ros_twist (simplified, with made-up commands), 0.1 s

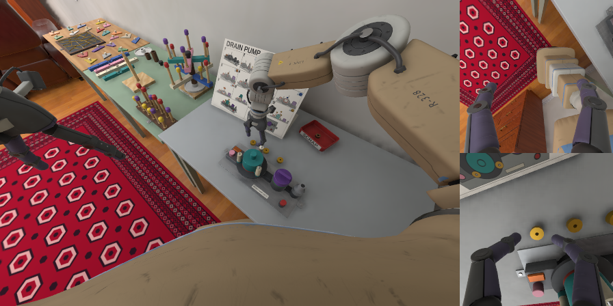R 457 -190 37, 1 0 -100, -90 -43 -1, 49, tips 0 -33 146, 0 32 146. L 265 242 307, 0 0 -100, 0 -100 0, 126, tips 0 75 146, 0 -74 147. Base. Camera 68 -40 567, 53 -6 -84, -15 -99 -2

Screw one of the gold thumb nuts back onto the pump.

right_twist: {linear: {x: -0.005, y: -0.002, z: -0.056}, angular: {x: 0.00, y: 0.00, z: 0.00}}
right_gripper: {position: 0.043}
right_thumb: {thumb_x: 0.000, thumb_y: 0.054, thumb_z: 0.001}
right_index: {index_x: 0.000, index_y: -0.051, index_z: 0.001}
left_twist: {linear: {x: 0.000, y: 0.000, z: 0.000}, angular: {x: 0.00, y: 0.00, z: 0.00}}
left_gripper: {position: 0.126}
left_thumb: {thumb_x: 0.000, thumb_y: 0.000, thumb_z: 0.000}
left_index: {index_x: 0.000, index_y: 0.000, index_z: 0.000}
cmd_vel: {linear: {x: 0.000, y: 0.000}, angular: {z: 0.00}}
